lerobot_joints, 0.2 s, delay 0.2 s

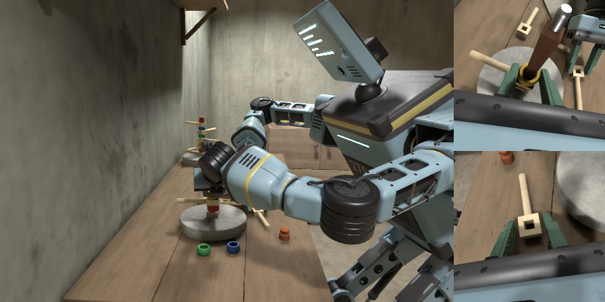R joints -49 127 60 120 124 -27 125, 429 -95 800, -2 75 -66, 100 3 0, 45. L joints 110 24 -75 81 -69 60 -46, 579 -29 887, -5 -76 -65, -100 6 1, 34. Torso joints 314. Base. Camera 705 884 1225, -17 -96 -23, -98 18 0
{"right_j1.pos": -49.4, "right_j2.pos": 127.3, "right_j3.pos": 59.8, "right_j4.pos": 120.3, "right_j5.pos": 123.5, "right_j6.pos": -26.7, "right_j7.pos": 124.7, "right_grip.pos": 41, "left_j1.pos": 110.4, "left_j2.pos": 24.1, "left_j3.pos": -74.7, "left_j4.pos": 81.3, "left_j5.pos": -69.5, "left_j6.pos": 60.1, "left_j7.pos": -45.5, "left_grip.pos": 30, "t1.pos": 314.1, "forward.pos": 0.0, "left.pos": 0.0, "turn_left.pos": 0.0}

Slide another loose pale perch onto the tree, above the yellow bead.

{"right_j1.pos": -49.3, "right_j2.pos": 127.3, "right_j3.pos": 59.8, "right_j4.pos": 120.2, "right_j5.pos": 123.6, "right_j6.pos": -26.7, "right_j7.pos": 124.7, "right_grip.pos": 21, "left_j1.pos": 110.3, "left_j2.pos": 24.0, "left_j3.pos": -74.7, "left_j4.pos": 81.1, "left_j5.pos": -69.5, "left_j6.pos": 60.1, "left_j7.pos": -45.7, "left_grip.pos": 44, "t1.pos": 314.1, "forward.pos": 0.1, "left.pos": 0.0, "turn_left.pos": 0.0}
